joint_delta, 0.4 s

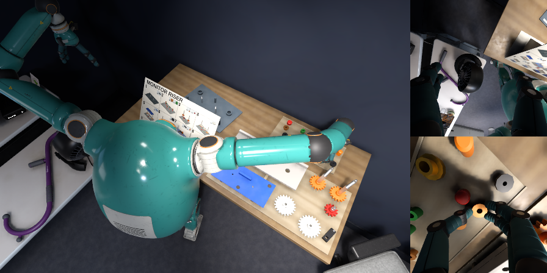R joints 82 104 -111 68 -56 60 -48, 313 -708 867, -3 -1 -100, -95 -31 3, 19, tips 0 -18 145, 12 19 146, -12 17 146. L joints 148 104 -102 104 -61 115 -58, 332 410 1216, -1 -1 -100, 0 -100 1, 126, tips 0 75 145, 12 -74 147, -12 -74 147. Torso joints 465. Base. Camera -321 -329 1876, 51 16 -84, 24 -97 -3

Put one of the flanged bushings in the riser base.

R504504503502496505502485t500507498i500494498m500496499 B500500500
